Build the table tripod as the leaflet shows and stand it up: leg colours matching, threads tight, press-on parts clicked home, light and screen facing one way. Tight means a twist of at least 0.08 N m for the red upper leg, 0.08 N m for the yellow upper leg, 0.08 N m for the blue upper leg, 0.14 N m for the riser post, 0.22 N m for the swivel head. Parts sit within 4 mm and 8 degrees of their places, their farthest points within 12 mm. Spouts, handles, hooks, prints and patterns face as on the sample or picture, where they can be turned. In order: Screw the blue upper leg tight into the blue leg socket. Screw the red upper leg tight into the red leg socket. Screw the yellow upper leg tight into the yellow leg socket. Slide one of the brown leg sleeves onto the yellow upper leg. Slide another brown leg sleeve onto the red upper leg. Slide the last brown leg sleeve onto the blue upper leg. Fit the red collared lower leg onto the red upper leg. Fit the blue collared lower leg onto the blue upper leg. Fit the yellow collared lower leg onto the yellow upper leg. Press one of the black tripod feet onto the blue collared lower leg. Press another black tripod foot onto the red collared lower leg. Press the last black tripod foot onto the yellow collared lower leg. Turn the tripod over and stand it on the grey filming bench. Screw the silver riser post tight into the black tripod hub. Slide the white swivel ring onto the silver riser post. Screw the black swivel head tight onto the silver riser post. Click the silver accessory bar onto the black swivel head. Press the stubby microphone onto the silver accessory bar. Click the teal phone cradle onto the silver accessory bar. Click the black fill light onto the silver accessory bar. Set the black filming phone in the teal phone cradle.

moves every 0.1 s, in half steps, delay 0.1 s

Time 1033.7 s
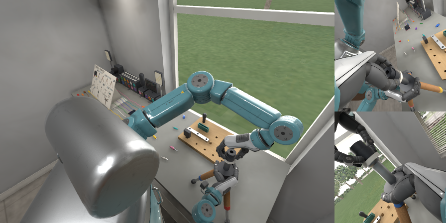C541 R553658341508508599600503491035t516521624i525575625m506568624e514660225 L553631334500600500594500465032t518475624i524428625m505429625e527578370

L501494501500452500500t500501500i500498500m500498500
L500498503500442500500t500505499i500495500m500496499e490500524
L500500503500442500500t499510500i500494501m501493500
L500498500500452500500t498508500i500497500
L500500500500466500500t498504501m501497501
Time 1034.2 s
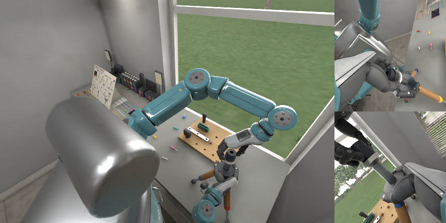C541 R553658341508508599600503491035t516521624i525575625m506568624e514660225 L553631334500600500600500509045t518482624i524422626m505423625e524577375

L500500500500482500500m501501500
Lt499499500
hold
Lt499500500
Lt499497500i500502500m500502500
Lt499495500i500505500m500505500
Rt499513498i499491499
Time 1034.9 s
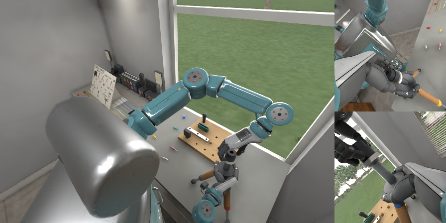C541 R553658341508508599600503491035t516521624i525575625m506568624e514660225 L553631334500600500598500521044t515483624i524423625m506423625e523578377

Lt500496500i500505500m500504500
Lt500496500i500504500m500499500
Lt500496500i500504500m500499500
Lt500496500i500499500
Rt499514498i499490499 Lt500496500
Lt500496499i499503500m500502500
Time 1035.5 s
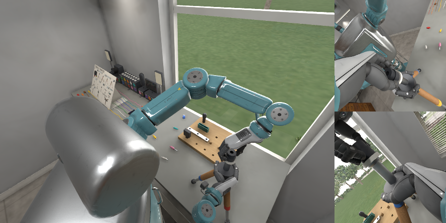C541 R553658341508508599600503491035t516521623i524575624m506568624e514660225 L553631334500600500598500521034t515476625i524428625m506425625e523578377

Lt501488497i499509499m500507499
Lt502481494i499512498m500510497
Lt502476492i498513496m500512496
Lt502476492
Lt502474491i498515496m499513496
hold
L500500497t503473491
Lt503473490m500513496
Lt503472490i498516496
Lt503469488i498517495m500515495
L500502497500504500500t503466486i497519494m500516494
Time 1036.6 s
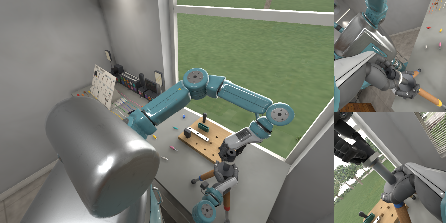C541 R553658341508508599600503491035t516521624i524575624m506568624e514660225 L553631334500600500598500521029t515473624i525430625m506428625e523578377

L500504497500510500500e502492490
L501506499500514500500e503494489
L501508499500514500500
L500508500
L500508500500504500500
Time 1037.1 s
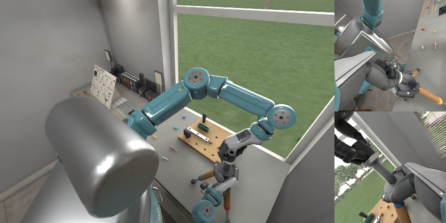C541 R553658341508508599600503491035t516521624i524575624m506568624e514660225 L553631334500600500599500512029t517473624i524430625m506428624e524577375

hold
hold
L500508500500510500500
L500508500500522500500
L500508500501534501500t499467486
L501508501501542501500
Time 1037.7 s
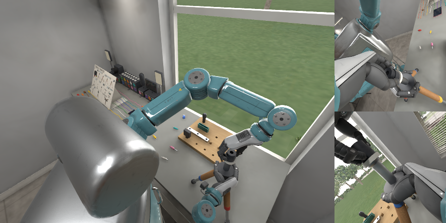C541 R553658341508508599600503491035t516521624i524575624m506568624e514660225 L553631334501600500600499504029t519473624i524429625m506429624e525577375

L501508501501546501500t496467486m500514495e510502479
L501508501500546500500e506494480
L501506501500538500500t493468487e504498487
L501506501501528501500
L500506503501518501500t491469487
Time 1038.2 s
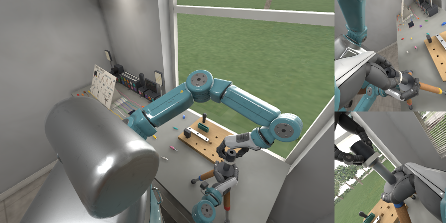C541 R553658341508508599600503491035t516521624i524575624m506568624e514660225 L553631333501600500595499469027t522472623i523429625m505429624e526577370

hold
Lt490469487
hold
Lt496477492i499515496m501511497
L500504500t496492498i500505499m500504499
L501502501t500501500i500499500m500499500
L501500501499498501500t499501500i500499500
L501498501499488501500t499502500i500498500m500498500
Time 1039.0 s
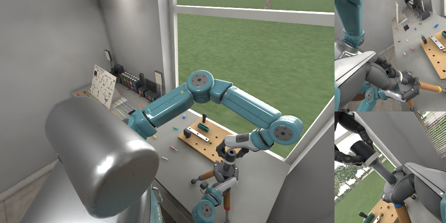C541 R553658341509508599600503491035t516521624i524575624m506568624e514660225 L553631334501600500593499462029t523473624i523428625m505428624e527577370

L500496500500468500500t499502500i500498500m500498500
L500498500500452500500t498507500i500495500m500494500e491494514
L499500501500444500500t496509500i500494500m501493500
L500498503500442500500t495508501i500496500m501496501
L500500500500452500500t495505501i500499500m501500501
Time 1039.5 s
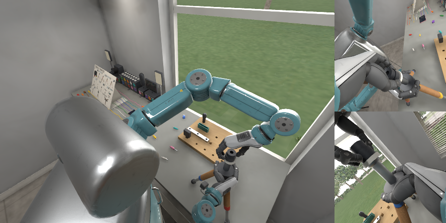C541 R553658341508508599600503491035t516521624i524575624m506568624e514660225 L553631334501600500600499494042t521480624i523423625m505422625e525577373

L500500500499466501500m501502500
L500500500499482501500
L500500500500494500500t499500500m500501500
hold
hold
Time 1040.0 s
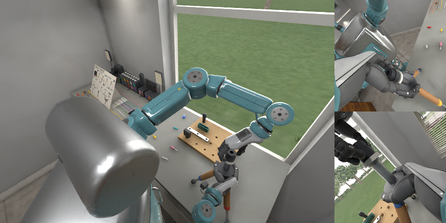C541 R553658341508508599600503491035t516521624i524575624m506568624e514660225 L553630334500600500598500521048t516485625i523422625m506422625e523578377

Lt499495500i500505500m500505500
hold
Lt500495500i500505500m500505500
Lt500495500i500505500m500505500
Lt500495500i500505500m500501500
